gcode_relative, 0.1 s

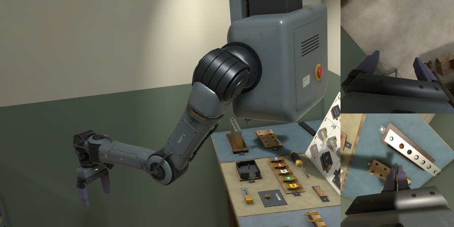R 417 -591 137, 0 -1 -100, 99 -14 0, 10. L 609 221 94, 0 0 -100, 0 100 0, 94. Camera -462 1088 777, 60 -75 -29, -80 -59 -12

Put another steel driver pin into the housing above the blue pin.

T1 G91 G1 X11.9 Y9.0 Z-0.2 A0.0 B0.0 C0.0 S0.4
